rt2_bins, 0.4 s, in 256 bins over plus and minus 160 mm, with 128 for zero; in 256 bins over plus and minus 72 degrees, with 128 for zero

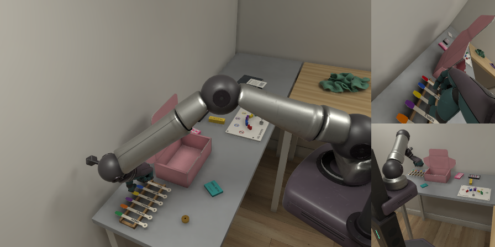R 564 351 72, 6 -1 -100, 39 -92 3, 7, tips 18 31 106, 18 63 108, 6 43 74, -10 40 66, -21 39 60. Base. Camera -85 689 840, 60 -53 -59, -69 -72 -5

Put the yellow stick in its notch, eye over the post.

0 127 128 128 128 128 128 235 128 128 128 128 128 128 128 128 128 128 128 128 128 128 128 128 128 128
